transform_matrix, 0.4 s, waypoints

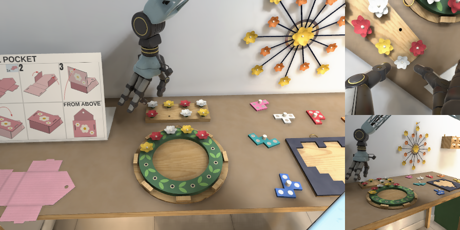R 821 78 73, -1 4 -100, -17 99 4, 54, tips 0 -40 175, 30 125 157, 0 37 178, -30 123 159. Camera 162 425 593, 64 -43 -64, -56 -83 -1
matrix: -0.986 -0.167 -0.007 0.821 -0.167 0.985 0.037 0.078 0.001 0.038 -0.999 0.073; gripper: 0.054; thumb: 0.000 -0.040 0.175; index: 0.030 0.125 0.157; middle: 0.000 0.037 0.178; ring: -0.030 0.123 0.159

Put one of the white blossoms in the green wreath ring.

matrix: -0.986 -0.166 0.000 0.821 -0.166 0.986 0.034 0.078 -0.006 0.034 -0.999 0.043; ring: -0.030 0.125 0.156
